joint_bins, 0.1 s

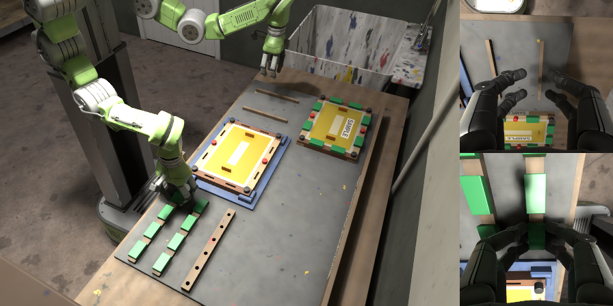R joints 13 -24 49 82 129 137 -64, 412 -274 37, 0 0 -100, -100 0 0, 24, tips 18 -19 146, 18 20 147, -18 20 146, -18 -20 146. L joints 17 -16 65 67 112 157 5, 460 314 130, 0 0 -100, 0 100 0, 30, tips 18 23 146, 18 -23 146, -18 -23 147, -18 23 147. Torso joints 737. Base. Camera 800 -720 813, -31 62 -72, 89 45 0

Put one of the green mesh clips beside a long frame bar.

128 128 128 128 128 128 128 12 128 135 126 128 118 123 128 118 124 128 138 124 128 128 128 128 128 128 128 61 128 128 128 128 128 128 128 128 128 128 128 128 128 128 128 128
